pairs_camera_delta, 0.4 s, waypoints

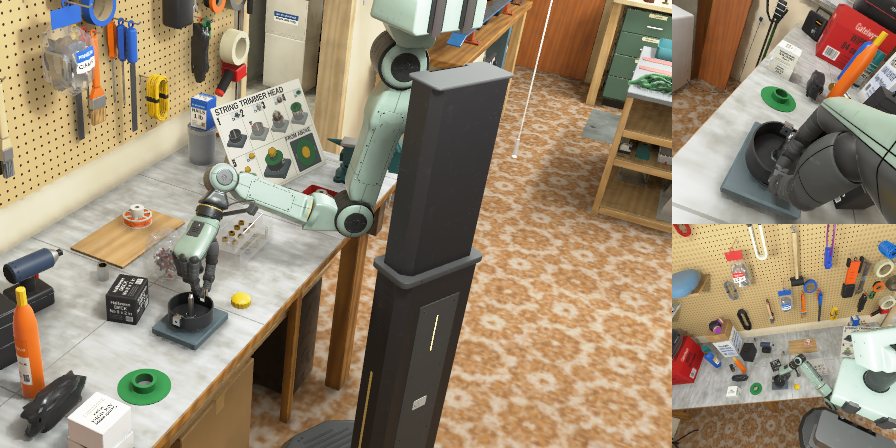R -312 150 1770, 2 93 38, -49 34 -80, 0, tips 19 44 148, 21 72 150, 9 54 76, -13 52 68. Base. Camera 1128, 10 -86 -50

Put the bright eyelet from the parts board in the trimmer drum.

position x=-1 y=+11 z=+6 grip=-1 thumb thumb_x=+2 thumb_y=+18 thumb_z=-6 index index_x=+3 index_y=-18 index_z=-6 middle middle_x=+0 middle_y=+0 middle_z=+0 ring ring_x=+0 ring_y=+0 ring_z=+0 | base forward=+0 left=+0 turn_left=+0.0
